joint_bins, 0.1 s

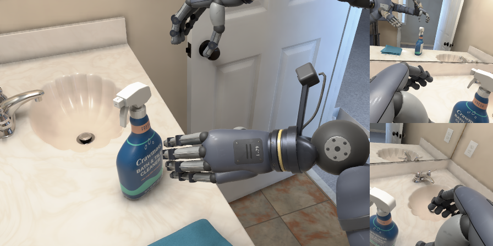R joints 87 14 -69 77 -134 73 -107, 693 30 316, 19 33 -92, 98 -11 16, 57, tips 15 11 124, 21 83 125, 4 83 125, -12 84 122, -27 86 110. L joints 21 35 -13 127 7 -73 89, 592 249 252, 68 -42 -60, -66 -71 -25, 81, tips 15 1 125, 21 -95 125, 4 -95 125, -12 -96 122, -28 -97 106. Torso joints 810. Camera 415 702 663, 32 -73 -60, -92 -40 0

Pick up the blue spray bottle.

127 125 128 125 124 124 133 153 128 128 128 128 128 128 128 128 128 128 128 128 128 128 128 126 116 125 125 109 131 138 216 128 128 128 128 128 128 128 128 128 128 128 128 128 128 128 128
